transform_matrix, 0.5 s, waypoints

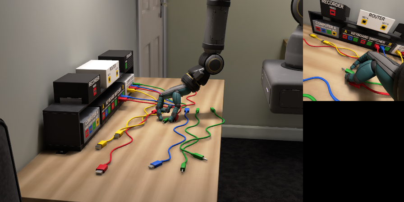R 451 -26 772, 11 49 -87, 98 -22 1, 9, tips 15 24 105, 13 54 105, 5 36 62. Base. Camera 284 1149 1165, 17 -95 -28, -98 -17 -1
matrix: 0.188 0.975 0.114 0.451 0.846 -0.220 0.486 -0.026 0.500 0.005 -0.866 0.772; gripper: 0.009; thumb: 0.015 0.024 0.105; index: 0.013 0.054 0.105; middle: 0.005 0.036 0.062
base: 0.000 0.000 0.000

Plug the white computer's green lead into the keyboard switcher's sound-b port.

matrix: 0.152 0.975 0.159 0.450 0.685 -0.220 0.695 -0.032 0.713 0.004 -0.702 0.772; gripper: 0.008; thumb: 0.012 0.025 0.105; index: 0.013 0.055 0.105
